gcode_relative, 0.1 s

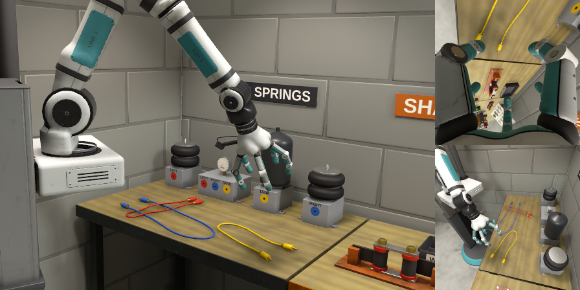R 567 -126 243, 44 4 -90, 88 -19 43, 122, tips 0 -71 146, 65 -21 147, 40 55 147, -40 55 147, -65 -21 147. Base. Camera -171 -1192 591, 47 86 -20, 88 -47 3

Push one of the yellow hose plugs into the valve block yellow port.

G91 G1 X5.2 Y-0.7 Z-6.0 A1.3 B-0.9 C-5.8 S114.3
M100 (thumb) 0.0 1.2 0.0
M100 (index) -2.3 0.7 0.0
M100 (middle) -1.5 -1.8 0.0
M100 (ring) 1.5 -1.8 0.0
M100 (little) 2.5 0.9 0.0
